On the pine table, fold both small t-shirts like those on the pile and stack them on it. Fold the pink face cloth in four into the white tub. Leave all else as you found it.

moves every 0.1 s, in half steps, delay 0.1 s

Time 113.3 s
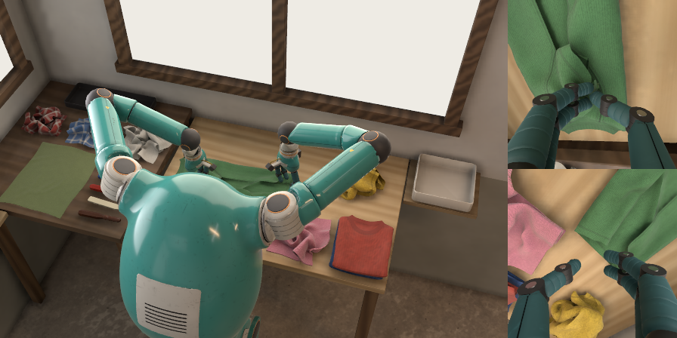C548 R524883584500600500446500584030t500476646i512523647m488523647e580798543 L447898602505599516447516417000t500505641i512494644m488494644e376811606

Lt500494497i500507497m500506497
Lt500497499i500504498m500503498
Lt500504502i500498501m500498501
Lt500508504i500494502m500494502
Lt500509504i500493502m500493502
Lt500507502i500494501
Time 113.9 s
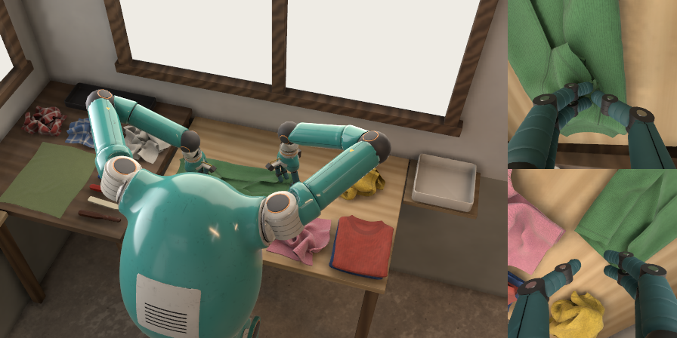C548 R524883584500600500446500584030t500476646i512523647m488523647e580798543 L447899602505599516447516417000t500509644i512492646m488492645e376812606

Lt500503500i500497500
Lm500499500
Lt500503500i500497500m500497500
hold
Lt500502500
L500502498
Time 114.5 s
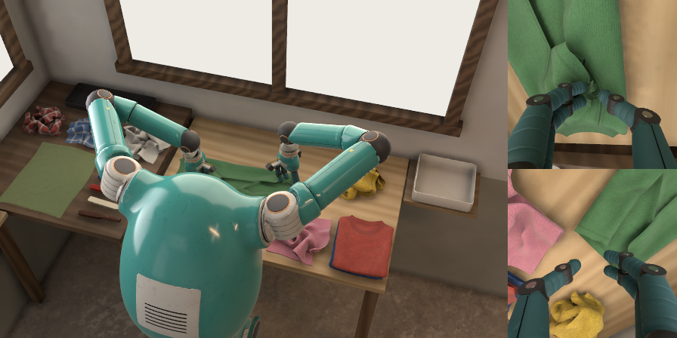C548 R524883584500600500446500584030t500476646i512523647m488523647e580798543 L447899602505599516447516417016t500517646i512484647m488484647e376812606

Lt500503500i500497500m500497500
hold
hold
hold
L500498498
L498494494496496500500
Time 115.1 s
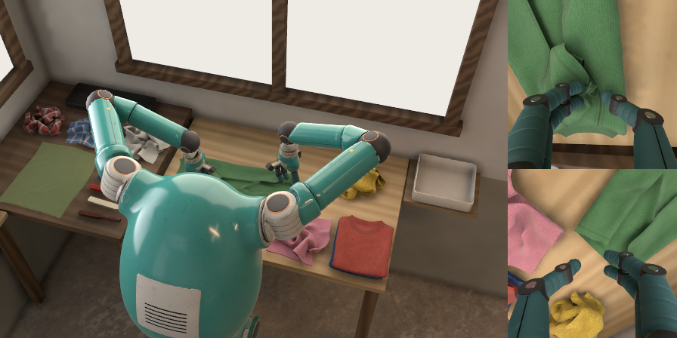C548 R524883584500600500446500584030t500476646i512523647m488523647e580798543 L447899601505599516447516417021t500520646i512481647m488481647e376812606

L496490490492490500500
L494486488492488500500
L496482490492488502500i500499500m500499500
L502478500492484502500
L508474510492478500500t500501500
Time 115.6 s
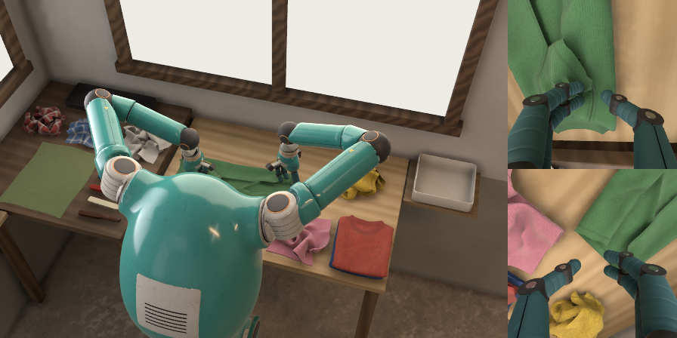C548 R524883584500600500446500584030t500476646i512523647m488523647e580798543 L446896599503599510455510411022t500520646i512481647m488481647e376810606

L512470516494476500500i500499500m500499500
L516466520494478500500t500502500i500499500m500499500
L518466520494478500500t500501500m500499500
L520466522494476500500t500501500i500499500m500499500
L518468522496476500500i500499500m500499500
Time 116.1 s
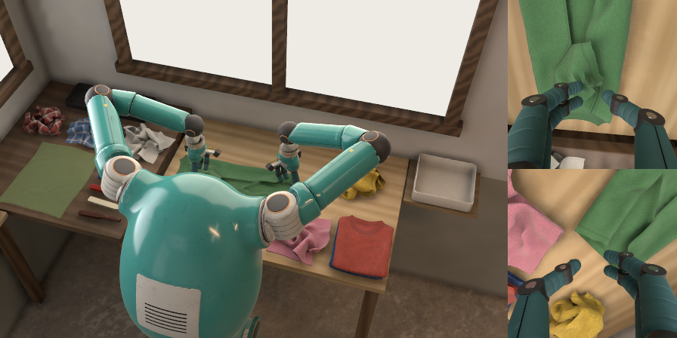C548 R524883584500600500446500584030t500476646i512523647m488523647e580798543 L449888603501600505473505404025t500522646i512480647m488480647e377806606

L516470522496478500500t500501500i500498500m500498500e516480502
L514476518494478502500m500499500
L512480514494478500500
L506490508496486500500
hold
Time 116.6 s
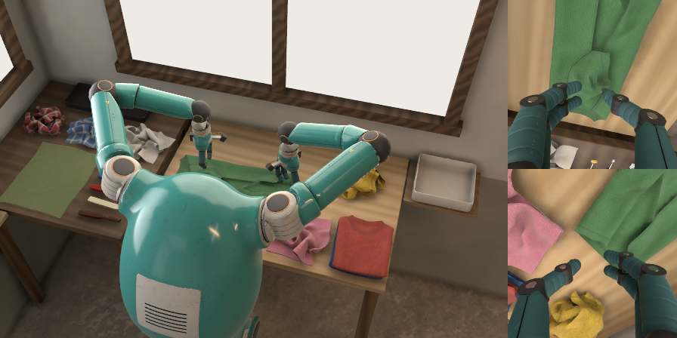C548 R524883584500600500446500584030t500476646i512523647m488523647e580798543 L453881608500600500494500400027t500523646i512478647m488478647e381803607

hold
hold
R498502498502492500500 L516500502500488500500
R496504496502484500500 L534500508500474500500
R496508496502482500500 L548500512500468502500
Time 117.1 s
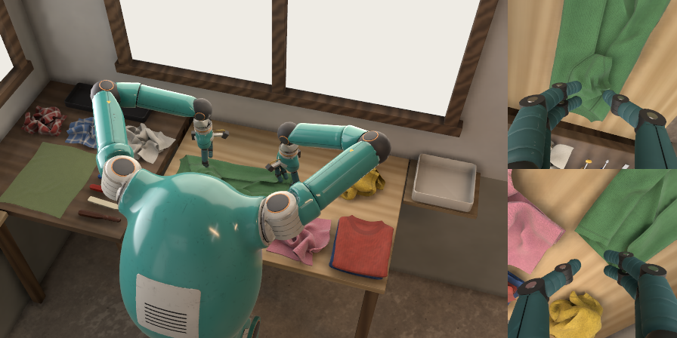C548 R524883583500600500443500582030t500476646i512523647m488523647e580798543 L456881609500600499502499400027t500523646i512478647m488478647e382803607

R496510496502482500500 L556500512500468502500
R494512494500482498500 L564500514498470500500
R492512494500482498500 L568500516498470500500
R492512492502482498500 L572500516500470500500
R492512492502480500500 L576500514500468500500e576502502
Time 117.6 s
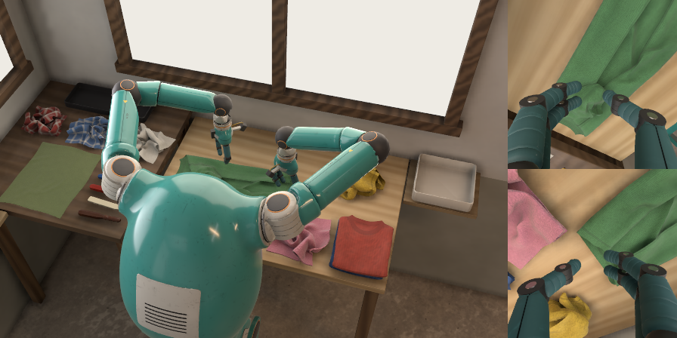C548 R522886582501600501430500571030t500476646i512523647m488523647e580800544 L472881612499600498531498405027t500523646i512478647m488478647e397805610

R492512492502480500500 L576498512500468500500
R492512492502482500500t500501500i500499500m500499500 L574500510500470502500
R492512492502482498500 L570500508500470500500
R494512492502482498500e496500506 L566500504500470500500
R494512494502482500500 L560504496500470500500
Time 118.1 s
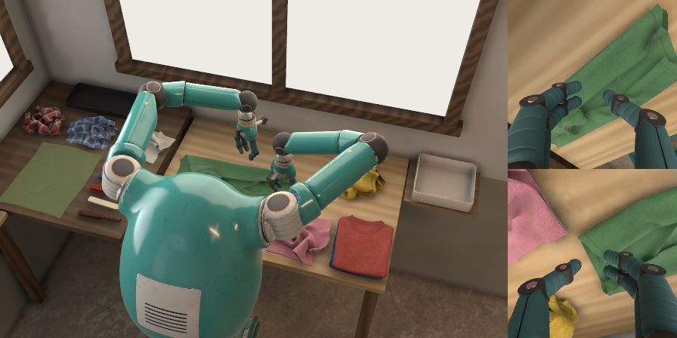C548 R520889580502600503418499557029t500477646i512522647m488522647e580801545 L492881615499600497557498418027t500523646i512478647m488478647e417807610

R494510494500482500500 L556510488500472500500
R496508494500482498500 L556514486502474500500
R496506496502482498500 L556518486502474500500
L556520486500472500500e558510478
R500502498500496500500 L558520486500472500500
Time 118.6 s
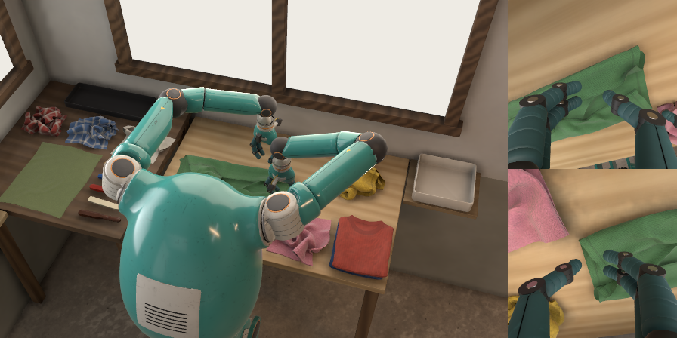C548 R519892579502600505410499543028t500477646i512522647m488522647e579802546 L507884612499600497576499436027t500523646i512478647m488478647e433811606

R500500500 L556520486502474500500
L552522484502474500500
L548522486500474500500
L542520488500472500500
L536516490500472500500
